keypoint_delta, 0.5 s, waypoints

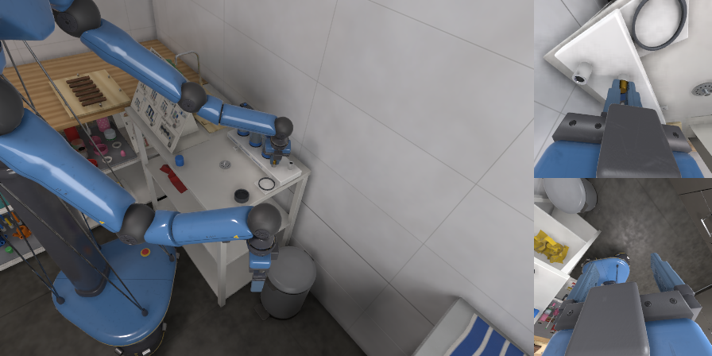R 53 774 400, 0 100 0, 4 0 -100, 94. L 124 869 936, 0 96 28, -100 1 -3, 14. Base. Camera 931, 8 72 69, 99 -11 0

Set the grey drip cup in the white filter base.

R500500500 L500498500489500500511500500 B500500500
